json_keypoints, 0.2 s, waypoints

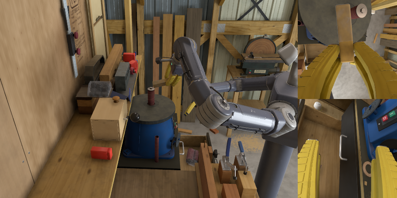R 512 17 1003, -10 88 -47, 82 34 46, 95. L 570 292 1381, 40 -23 -89, 52 -74 43, 22. Camera 60 1378 1972, 44 -75 -50, -87 -50 -1
{"right": {"points": [524.2, -88.1, 1059.6, 464.9, -2.4, 976.8, 559.6, 36.7, 1029.8]}, "left": {"points": [522.5, 320.1, 1487.0, 581.3, 277.1, 1389.4, 559.6, 307.7, 1371.7]}}

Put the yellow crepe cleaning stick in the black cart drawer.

{"right": {"points": [530.5, -88.1, 1096.8, 469.5, 7.8, 1027.8, 560.4, 41.2, 1088.7]}, "left": {"points": [505.5, 327.6, 1484.0, 559.3, 275.0, 1389.8, 547.0, 289.8, 1377.3]}}
